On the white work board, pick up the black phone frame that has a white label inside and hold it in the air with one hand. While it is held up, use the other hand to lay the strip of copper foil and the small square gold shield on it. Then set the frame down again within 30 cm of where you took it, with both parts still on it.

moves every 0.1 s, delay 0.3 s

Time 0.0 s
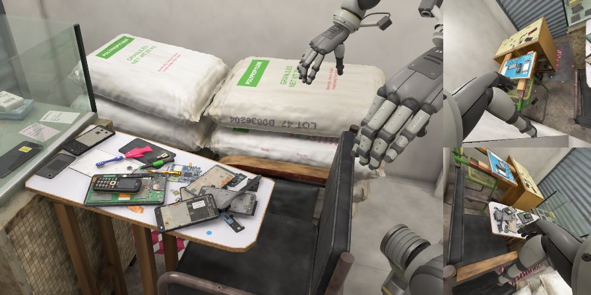C535 R563603472500600500412500453081t513490603i518589604m503590605r489590602l476588586e611496523 L553567351500600500588500547081t513510603i518411604m503411605r489410602l476412586e642532322

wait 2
R498500502501500501500
R494500506502501501500
R490500509503502502500
R487501512504503503500
R484501515505504503500
R482501519506505503500
R481501521507505503500
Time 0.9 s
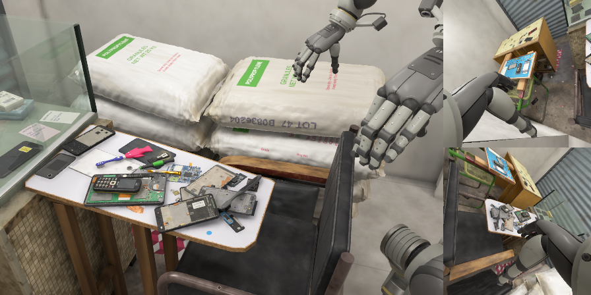C535 R558603477496600505410499456081t513490603i518589604m503590605r489590602l476588586e612498523 L553567350500600500588500547081t513510603i518411604m503411605r489410602l476412586e642532322

R479501523508505503500
R479502525508506502500
R479503526508506501500
R480504525509506500500
R482504523509506498500
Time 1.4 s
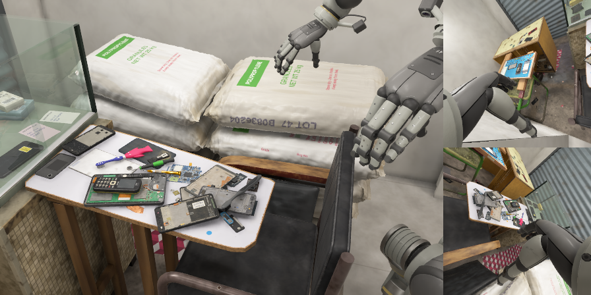C535 R548603489493598518407500464081t513490603i518589604m503590605r489590602l476588586e614503523 L553567350500600500588500547081t513510603i518411604m503411605r489410602l476412586e642532322

R484505520508506496500
R485507517507505494500e493515492
R486507512505503493500
R486506506504501492500
R487507500502500490500
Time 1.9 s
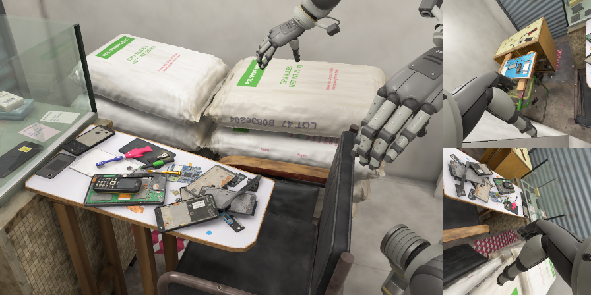C535 R539606501501594533404510475081t513490603i518589604m503590605r489590602l476588586e613511521 L553567350500600500588500547081t513510603i518411604m503411605r489410602l476412586e642532322

R486505494500498489500e486514485
R485503487498495489500e483511483
R484499481496493489500e482510482
R483496475494491490500e481508480
R481491470493489491500e480504479
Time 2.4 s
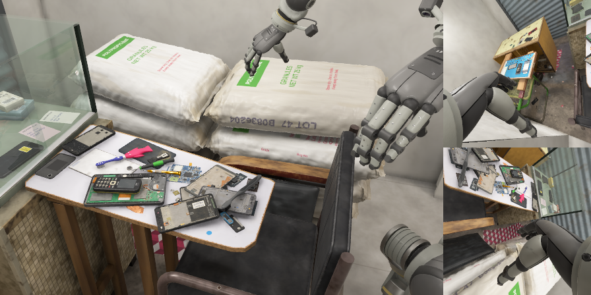C535 R531609499520592535409530472081t513490603i518589604m503590605r489590602l476588586e607519513 L553567350500600500588500547081t513510603i518411604m503411605r489410602l476412586e642532322

R479487467491488492500e478503477
R478482465490486494500e478499478
R477477463489485497500e479494479
R476472462488484499500e479493478
R475469463488484501500e480492478
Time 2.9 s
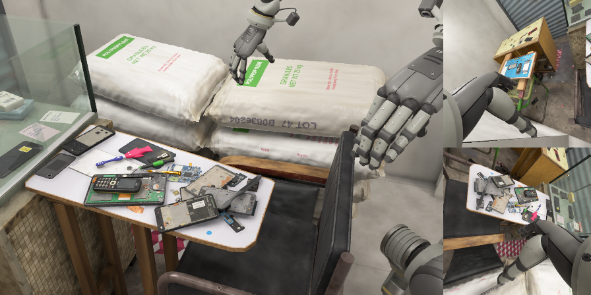C535 R521603483527593526422537450081t513490603i518589604m503590605r489590602l476588586e595522501 L553567350500600500588500547081t513510603i518411604m503411605r489410602l476412586e642532322

R476466464489484502500e481490478
R477463466489484504500e483487480
R478461469489485506500e484485482
R480461472490486507500e485485484
R482463475491487507500e488486485
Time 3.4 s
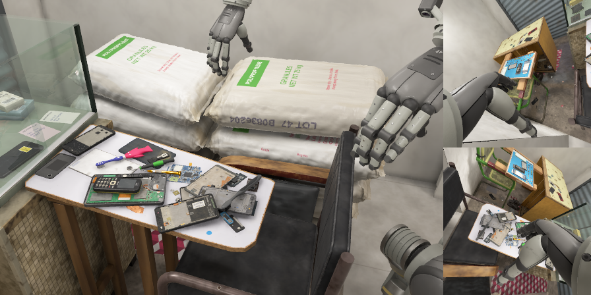C535 R508586462519597512441521422081t513490603i518589604m503590605r489590602l476588586e585516489 L552567350500600500588500547081t513510603i518411604m503411605r489410602l476412586e642532322

R484465478492489507500e490486487
R486467481493490507500e491487488
R489471485494492506500e493489490
R491476488495494505500e495490492
R493481491496495505500e496493495
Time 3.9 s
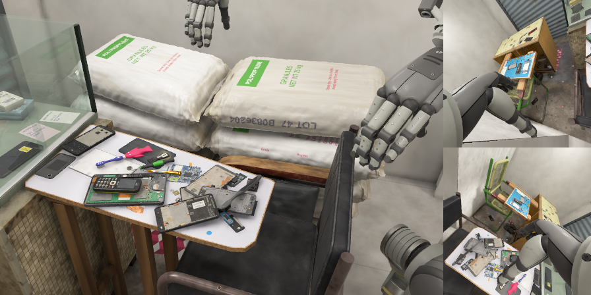C535 R498565448504600499460500409081t513490603i518589604m503590605r489590602l476588586e578508481 L553567350500600500588500547081t513510603i518411604m503411605r489410602l476412586e642532322

R496487494497496503500e498495496
R498493497
R499498499
R499500500500500501500
hold
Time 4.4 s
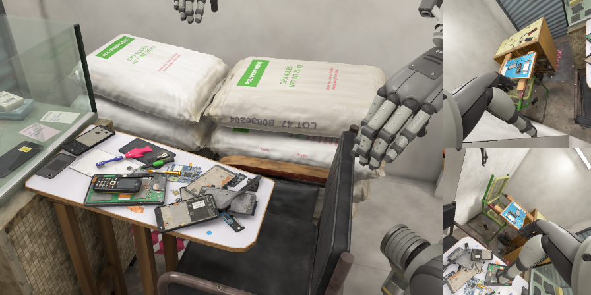C535 R494556443498600492468492406081t513490603i518589604m503590605r489590602l476588586e576504478 L553567350500600500588500547081t513510603i518411604m503411605r489410602l476412586e642532322

hold
L498497502504497500500t500498501i500502501m500502500r500502500l500501501
L496495503509494501500t500495501i500505501m500506500r500506500l500504502
R500500500 L495493504512491501500t500492501i500508501m500509500r500509500l500506503
L495491505514489501500t500493500i500510500m500510500r500510500l500507504
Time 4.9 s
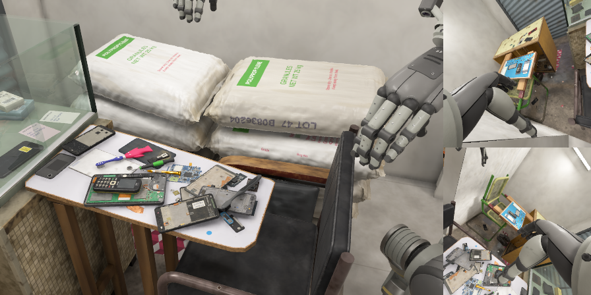C535 R494556443497600492468491406081t513490603i518589604m503590605r489590602l476588586e576505478 L552566351500600502587499549081t513510603i518411604m503411605r489410602l476412586e642532322

L495491506515488501500t500495500i500504500m500505500r500505500
L495492506515488501500t500495500i500504500m500505500r500505500l500501501
L494491505515489501500t500494501m500502500l500502501
L494491506515489501500t500483500i500509500m500505500r500502500
L494491506515488501500t500499500i500501500m500501500
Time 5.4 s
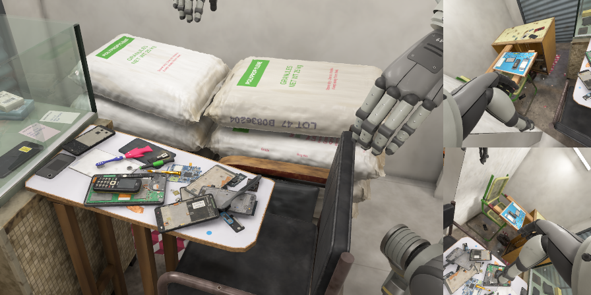C535 R494556443497600492468491406081t513490603i518589604m503590605r489590602l476588586e576505479 L549562354495596528576486564066t513500604i518422605m503422605r490422602l477421590e641534325

L495492506515488501500t500492500i500504500m500503500
L495492506516489501500t500507500i500497500m500499500
L495492506515489502500
L495492506515488502500
L495492506515488501500e500503505
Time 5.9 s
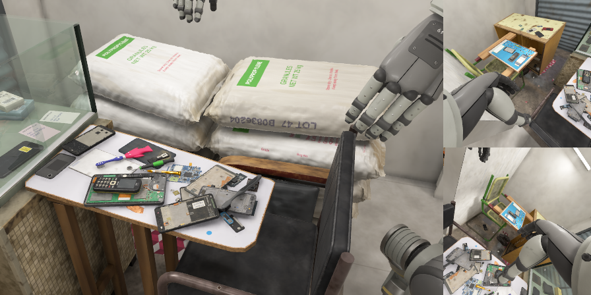C535 R494556443497600492468491406081t513490603i518589604m503590605r489590602l476588586e576505479 L546557359484584552561467572052t513491605i518427606m503426605r490424602l477422591e640536329

L495491507515489501500
L495491507515489501500
L495492507515489501500
L495492507515489501500
L495492507515488501500e501505505
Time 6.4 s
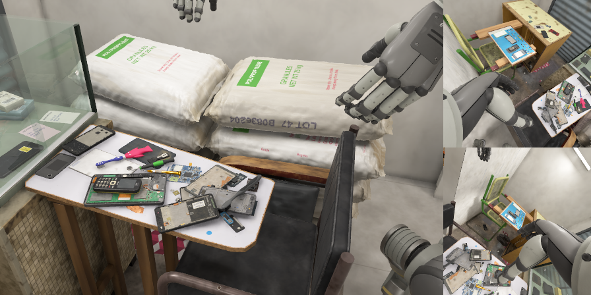C535 R494556443497600492468491406081t513490603i518589604m503590605r489590602l476588586e576504479 L542551363468565569546447571060t513497605i518425606m503425605r490424602l477422591e641538332

L495493507515488501500e502502499
L495493507515489501500e502501498
L495492507515489502500e502501497
L495492507515488501500e502501498
L495492507515488501500e502501498
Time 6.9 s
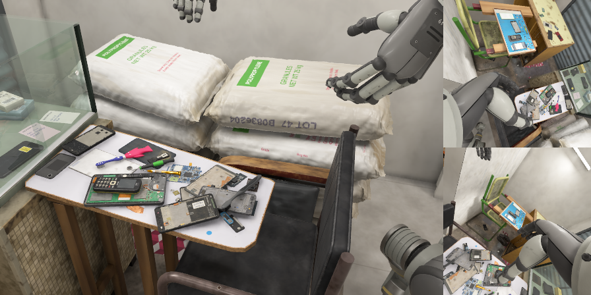C535 R494556443497600492468491406081t513490603i518589604m503590605r489590602l476588586e576504479 L539546367449541576532427560060t513497605i518425606m503425605r490424602l477422591e641540334

L495492508516489501500e502503502
L495493508516489501500
L495492509515489501500
L495493509515488501500
L495492508515488502500
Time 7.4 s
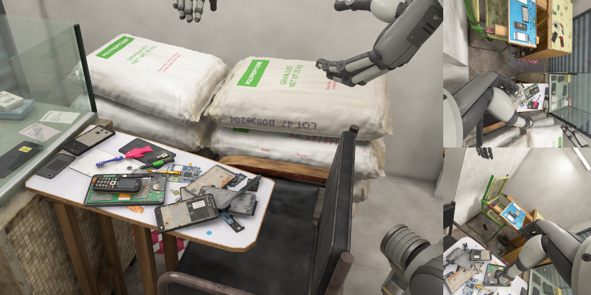C535 R494556443497600492468491406081t513490603i518589604m503590605r489590602l476588586e576504479 L536541371434519572523413544060t513497605i518425606m503425605r490424602l477422591e642542336

L495492508515489502500e501506509
L495492509515489501500e500502504
L495493508514489501500e500501503
L496494507512490501500e499499501
L497495506509493500500e499498498
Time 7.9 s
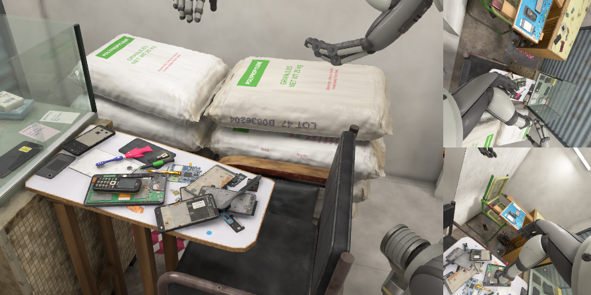C535 R494556443497600492468491406081t513490603i518589604m503590605r489590602l476588586e576505479 L532536375419498558518404522060t513497605i518425606m503425605r490424602l477422591e643546342

L498497503505497500500e499498498
hold
hold
hold
R500501500
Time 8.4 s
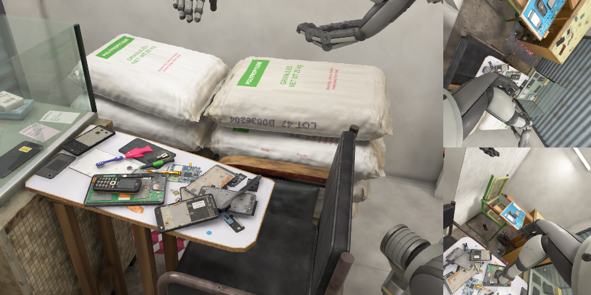C535 R494556443497600492468491406081t513490603i518589604m503590605r489590602l476588586e576504479 L531534377413490549517402510060t513497605i518425606m503425605r490424602l477422591e642545342

R500503500e500507499 L500503499e500504500
R500507500e501513499 L500508500e500508500
R500513500e501518498 L500513500e500512500
R500516500e500521499 L500516500e500516500
R500521500e500525499 L500520500e500520500
R500524500500500499500e500526499 L499524500e500522500
R500526499e499527500 L499526500e500524500
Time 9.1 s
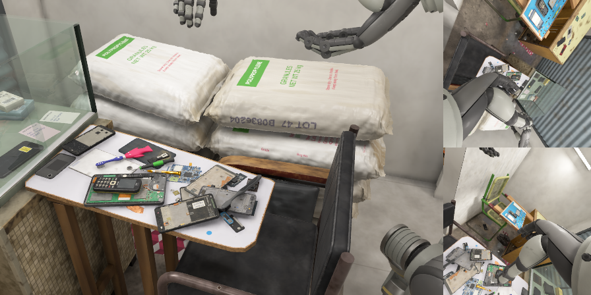C535 R494560443497600492468491406081t513490603i518589604m503590605r489590602l476588586e577512478 L531538377413490549517402510060t513497605i518425606m503425605r490424602l477422591e643551342

R499525499e499527502 L500525499e499525499
R500524500e499528504 L500523499e499525498
R500522500e500527506 L500522500501499499500e498524499
R500520500e499524507 L500520500e497524498
R500521501500500499500e499524507 L499520500500500500500e497525498
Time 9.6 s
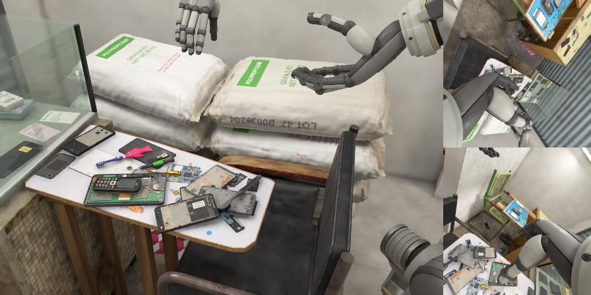C535 R494574443498600492468492406081t513490603i518589604m503590605r489590602l476588586e576527478 L530552377413490549517402510060t513497605i518425606m503425605r490424602l477422591e642564341

R500522500e498526506 L499523500e497526498
R499522500e498526507 L499522500e496526497
R499520500e498525509 L500519500e495526497
R500521500e498526509 L500521500500500499500e495527497
R500521500e498525509 L499521500e495527497
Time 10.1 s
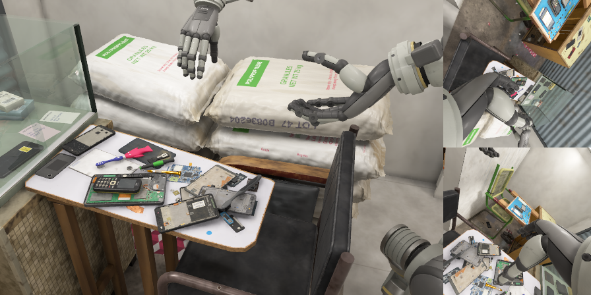C535 R494586443499600492468492406081t513490603i518589604m503590605r489590602l476588586e576541482 L530564377413491548516402510060t513497605i518425606m503425605r490424602l477422591e641578340

R500521500501500499500e498524509 L499520500e495527497
R500522500e498524508 L500522500e495529498
R500521500e498524509 L500521500501500500500e495529498
R500521500e498523509 L499521500e494529498
R500521500e498522509 L499520500500500500500e493528497
